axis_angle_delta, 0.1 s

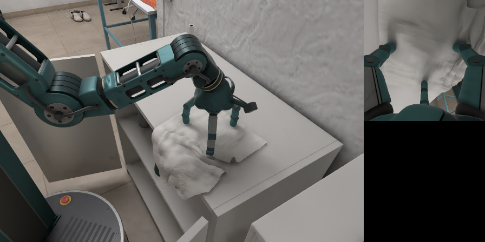R 520 226 815, 0 0 -100, -76 -65 0, 130, tips 0 -73 152, 63 37 152, -64 37 153. Camera 570 -262 1287, -19 72 -67, 97 26 1

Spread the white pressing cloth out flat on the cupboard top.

position: -2.9 -3.0 -0.2; rotation: -0.01 0.00 -1.00 0.5; gripper: 12.9; thumb: 0.0 -0.1 0.0; index: 0.0 -0.1 0.0; middle: 0.0 0.0 0.0
